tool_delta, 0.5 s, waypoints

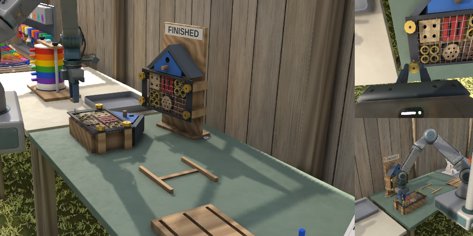R -379 462 1677, 0 100 0, 52 0 -86, 27. Base. Camera 597, 1 30 95, 100 -3 0

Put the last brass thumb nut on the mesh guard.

R499500512500500500490 B500500500
